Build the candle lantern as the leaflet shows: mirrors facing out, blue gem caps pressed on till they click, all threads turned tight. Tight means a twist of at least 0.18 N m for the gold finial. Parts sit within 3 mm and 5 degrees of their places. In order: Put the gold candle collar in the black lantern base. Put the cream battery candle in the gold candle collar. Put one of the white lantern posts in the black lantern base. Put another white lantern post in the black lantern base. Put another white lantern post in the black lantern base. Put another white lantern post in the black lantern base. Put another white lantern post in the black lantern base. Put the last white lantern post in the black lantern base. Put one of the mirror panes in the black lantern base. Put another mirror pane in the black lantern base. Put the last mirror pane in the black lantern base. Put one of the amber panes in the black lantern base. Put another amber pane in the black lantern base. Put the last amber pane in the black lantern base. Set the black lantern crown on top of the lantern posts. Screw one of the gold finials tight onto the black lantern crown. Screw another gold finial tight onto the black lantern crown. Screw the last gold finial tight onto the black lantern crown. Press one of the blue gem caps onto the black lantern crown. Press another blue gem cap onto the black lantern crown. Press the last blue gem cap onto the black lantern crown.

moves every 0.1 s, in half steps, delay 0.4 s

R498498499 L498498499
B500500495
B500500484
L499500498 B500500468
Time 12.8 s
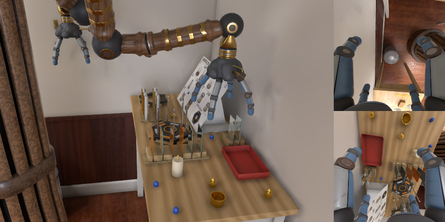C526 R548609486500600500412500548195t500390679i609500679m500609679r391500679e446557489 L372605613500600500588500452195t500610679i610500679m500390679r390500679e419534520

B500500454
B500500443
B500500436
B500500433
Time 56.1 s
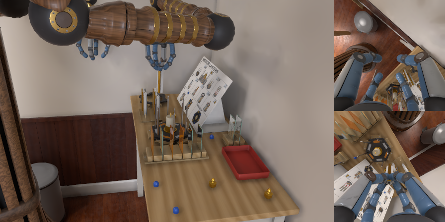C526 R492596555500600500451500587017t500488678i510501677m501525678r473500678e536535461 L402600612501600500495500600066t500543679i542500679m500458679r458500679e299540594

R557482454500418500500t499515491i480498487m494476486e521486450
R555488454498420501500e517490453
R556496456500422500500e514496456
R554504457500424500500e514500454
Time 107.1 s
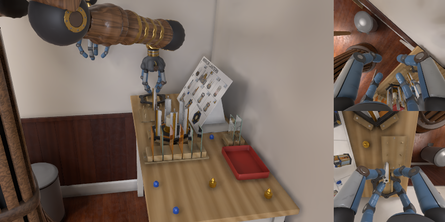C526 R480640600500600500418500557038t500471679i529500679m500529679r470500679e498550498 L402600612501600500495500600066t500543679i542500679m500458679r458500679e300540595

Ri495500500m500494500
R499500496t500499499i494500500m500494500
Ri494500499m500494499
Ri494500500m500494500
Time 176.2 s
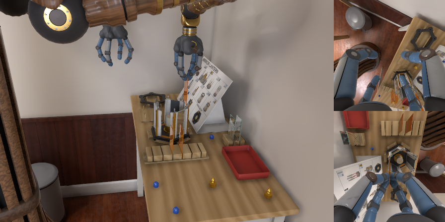C526 R519602542500600500418500557003t500489678i512501678m501512678r489500678e541501444 L433600590500600500521500598095t500558679i558501678m500443678r443500679e331539610

R499512496
R501514498
R501512498500500500500
R499506496
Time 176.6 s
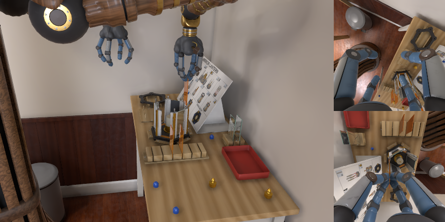C526 R519603542500600500417500555003t500489678i512501679m501512678r489500678e541502444 L433600590500600500521500598095t500558679i558501678m500443678r443500679e331539610

hold
Rt501513492i479493487m498481488r516504490
hold
R499500498
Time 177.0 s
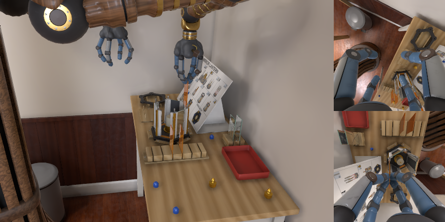C526 R520607542500600499417500555003t500489678i512501679m501512678r489500678e541504444 L433600590500600500521500598095t500558679i558501678m500443678r443500679e331539610

R499514498
R499534496e500522508
R501554496t501513492i479492487e499532517
R501566498500500500500t501513492e500542515
R499572496t501513492e500550515
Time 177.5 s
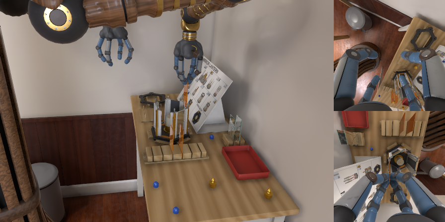C526 R520607542500600499417500555003t500489678i512501679m501512678r489500678e542505445 L433600590500600500521500598095t500558679i558501678m500443678r443500679e331539610

R499572496t501513492e498546515
R499564498t501513492i479492486e498544513
R499554496t501514492e497536511
R499538496t501514492
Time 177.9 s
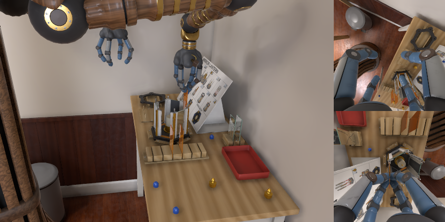C526 R520620542499600499417500555003t500489678i512501679m501512678r489500678e542513447 L433600590500600500521500598095t500558679i558501678m500443678r443500679e331539610

R499522496t501514491
R499514496t501514491
R499508496t502514491
R499502498t502513492
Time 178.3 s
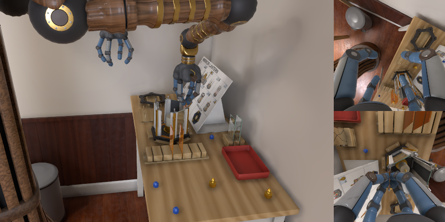C526 R520634542499600499417500555003t500489678i512501679m501512678r489500678e541521449 L433600590500600500521500598095t500558679i558501678m500443678r443500679e331539610

Rt502513492
Rt502513492
Rt502514492
Rt502514492
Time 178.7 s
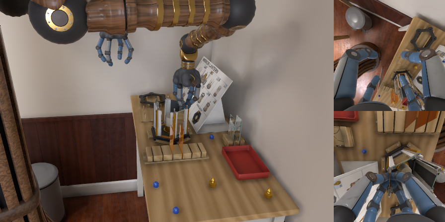C526 R520637542500600499417500555003t500489678i512501678m501512678r489500678e541522450 L433600590500600500521500598095t500558679i558501678m500443678r443500679e331539610

Rt502514492i479491487
R499504496t501510494i484496490m498485491r512504493
R499502496t500504498i494498497m499495497r504501498
Rt500499500i501500500m500501500r499500500
Rt500499500m500501500r499500500
Rt500498500i502499500m500501500r498500500
Rt500498499i502499499m500502499r498500499
R499494498t500494499i505499499m499505499r494500499
R499476498t500487500i511499499m499512500r488501500
R499454498t500490500i510499500m499510501r490500501
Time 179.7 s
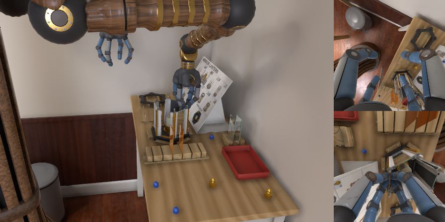C526 R520637542500600499417500555008t500487679i514501679m501514679r487500678e541522450 L433600590500600500521500598095t500558679i558501678m500443678r443500679e331539610

R499428496t500495501i506499501m499506501r494500502e501462496
R500416492e501450489
R494432479e503458482
R487462458e508476471
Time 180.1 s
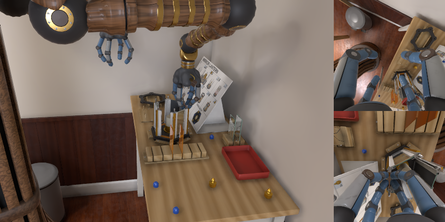C526 R520634542500600499417500555023t500478678i520500678m501521678r479500677e542520449 L433600590500600500521500598095t500558679i558501678m500443678r443500679e331539610

R480490431e514484454
R472514406e517490439
R468524393500502500500e517496432
R465526387e516496428
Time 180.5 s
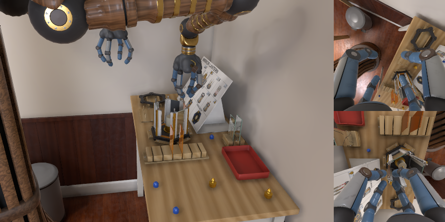C526 R518619539500600499417500555029t500476679i524500679m500525679r476500679e543510443 L433600590500600500521500598095t500558679i558501678m500443678r443500679e331539610

R465524387e513498431
R466526391e510502436
R471534410501502502500e507508448
R478544432e505524467
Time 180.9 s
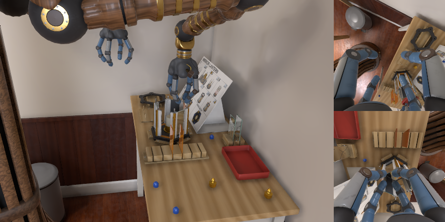C526 R512622518500600500417500556029t500476679i524500679m500525679r476500679e546507428 L433600590500600500521500598095t500558679i558501678m500443678r443500679e331539610

R486556460
R495560485498500501500
R501542496
R499518498
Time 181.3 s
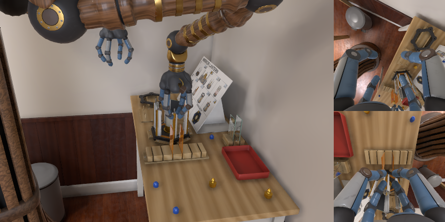C526 R505629497500600501418500557029t500476679i524500679m500525679r476500679e548509415 L433600590500600500521500598095t500558679i558501678m500443678r443500679e331539610

R499504498
R499500496
hold
R499500498
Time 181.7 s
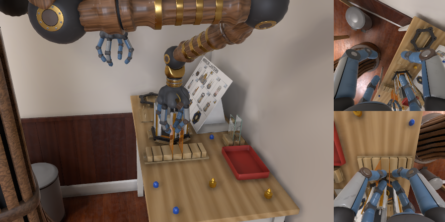C526 R504640494500600500418500557029t500476679i524500679m500525679r476500679e549516416 L434600590500600500521500598095t500558679i558501678m500443678r443500679e331539610

hold
hold
Rt500503500i497500500m500498500r503500500
Rt500506500i495500500m500496500r505500500
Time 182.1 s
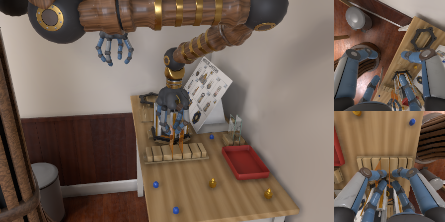C526 R504641494500600500418500557029t500476679i524500679m500525679r476500679e549516416 L433600590500600500521500598095t500558679i558501678m500443678r443500679e331539610

R499496496i495500500m500496500r506500500
Rt500506500i495500500m500495500r506500500
Rt500506500i495500500m500495500r506500500
Rt500506500i494500500m500495500r506500500
R499500498t500506500i494500500m500495500r506500500
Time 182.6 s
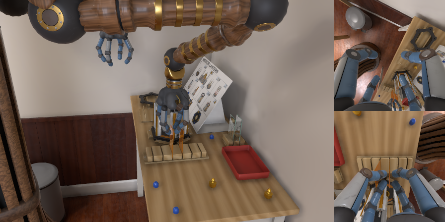C526 R504641494500600500418500557023t500480679i522500679m500522679r479500679e549516416 L433600590500600500521500598095t500558679i558501678m500443678r443500679e331539610

Rt500506499i494500499m500495500r507500499
Rt500501499i499500499m500495500r507500499
Rt500504498i494499497m500496498r505500497
Rt500509495i487499493m499489493r513500492
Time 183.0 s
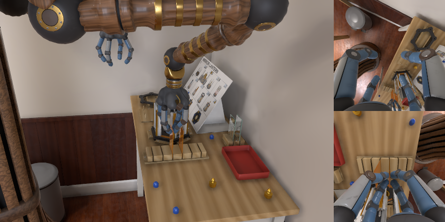C526 R504640494500600500418500557011t500487680i516500680m500517679r485500680e549516416 L433600590500600500521500598095t500558679i558501678m500443678r443500679e331539610

Rt500515492i479499488m499482488r519501487
R499494498t500516490i478498486m499480487r522501485
R499476498t500515491i480497487m498482488r521500486
R499452498e497460497
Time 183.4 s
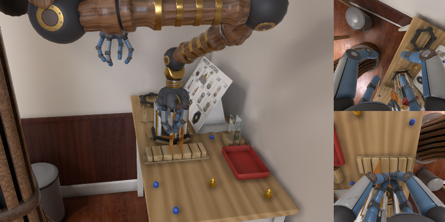C526 R504640494500600500418500557007t500488680i514501679m501514679r488499680e549516416 L433600590500600500521500598095t500558679i558501678m500443678r443500679e331539610

R499422498r520500487
R498400501500502500500
R497390511500508500500e488430489
R494392523500514500500e486434502
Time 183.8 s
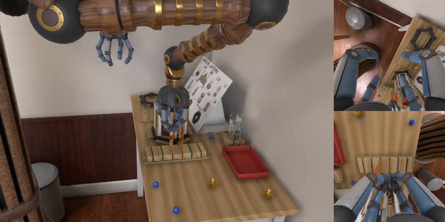C526 R504637494500600500418500557003t500490679i512502678m501513678r489500679e548512415 L433600590500600500521500598095t500558679i558501678m500443678r443500679e331539610

R490410545498524501500e487450527
R487430569499536502500e487468554
R482448593501548502500i481495488m497482489e485484582
R476462609500556500500e482494601
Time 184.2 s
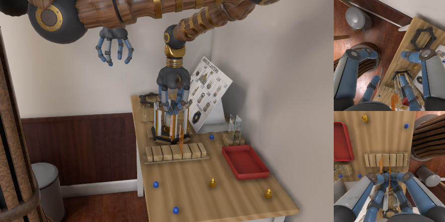C526 R504615496501600500420500561003t500490679i512502678m501513678r489500679e546496413 L433600590500600500521500598095t500558679i558501678m500443678r443500679e331539610

R474468616500560500500e476496607
R476466616502562499500e470496603
R477464611502560499500e466498598
R477468607502556499500e463502594
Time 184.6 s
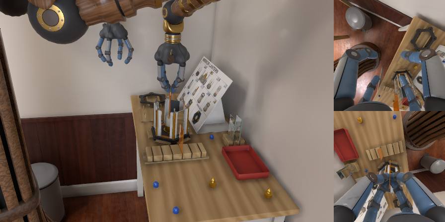C526 R501600513500600500443500582003t500490679i512502678m501513678r489500679e542490430 L433600590500600500521500598095t500558679i558501678m500443678r443500679e332539610

R481486585502546499500i481494488m496483489r520501487e467508579
R487508560502534499500
R495536531504518499500
R498556507504506499500
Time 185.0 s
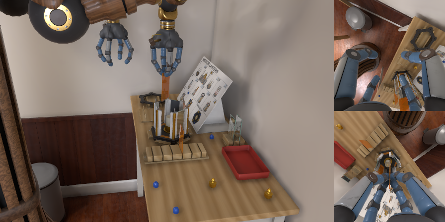C526 R495593540500600499487501599003t500490679i512502678m501513678r489500679e535489452 L433600590500600500521500598095t500558679i558501678m500443678r443500679e332539610

R501544496e501528512
R501520496e498508507
Rt500515490m495483489e499506504
R497500497
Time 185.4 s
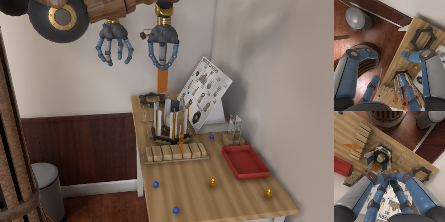C526 R493598552500600499509501600003t500490679i512502678m501513678r489500679e532495461 L433600590500600500521500598095t500558679i558501678m500443678r443500679e332539610

hold
hold
R501498496t500516491i481493489m495483490
hold
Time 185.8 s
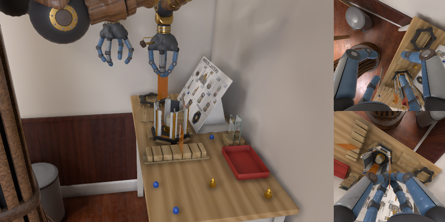C526 R493602552500600500509500600003t500490679i512502678m501513678r489500679e532496461 L433600590500600500521500598095t500558679i558501678m500443678r443500679e331539610

hold
R498498494496498501500
R498500492494496502500
R499500496496496501500
R501500498
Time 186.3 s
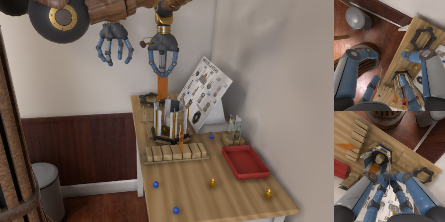C526 R493603552500600500509500600003t500490679i512502679m501513678r489500679e532496461 L433600590500600500521500598095t500558679i558501678m500443678r443500679e332539610

R501506496i481492488m494483489r520502487
R499512496
R499512496
R499512498
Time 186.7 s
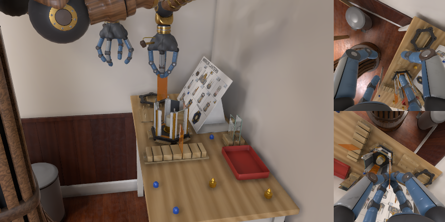C526 R493603551499600497506503600003t500490679i512502679m500513678r489500679e532497462 L433600590500600500521500598095t500558679i558501678m500443678r443500679e332539610

hold
hold
Rt500516490i482491489m493484490
hold
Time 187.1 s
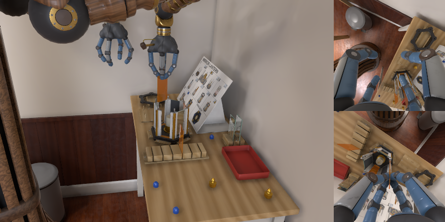C526 R493606551499600497506503600003t500490679i512501679m500513678r489500679e532499463 L433600590500600500521500598095t500558679i558501678m500443678r443500679e332539610

R501502496
R501516496e497508509
R499534496
R498552499
R499566498
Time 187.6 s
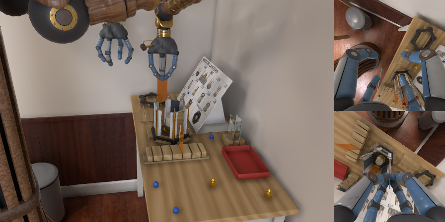C526 R493606551499600497506503600003t500490679i512501679m500513678r489500679e532499463 L433600590500600500521500598095t500558679i558501678m500443678r443500679e332539610

R501572496e497544518
R501572496
R499564496
R499554496t500517489i482490489r520503487
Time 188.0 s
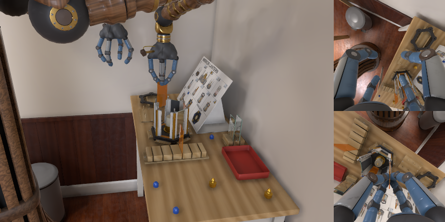C526 R493616551499600497506503600003t500490679i512501679m500513678r489500679e532506465 L433600590500600500521500598095t500558679i558501678m500443678r443500679e332539610

R499536498e495526512
R499522496
R499512496
R499510496
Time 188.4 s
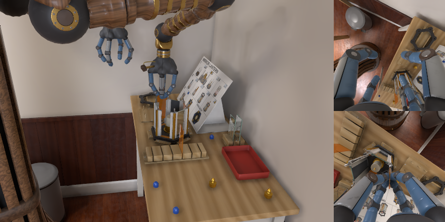C526 R493632551499600497506503600003t500490679i512501679m500513678r489500679e532515468 L433600590500600500521500598095t500558679i558501678m500443678r443500679e332539610

R499504498
hold
hold
Rt500509495i491496495m496492496r510502494
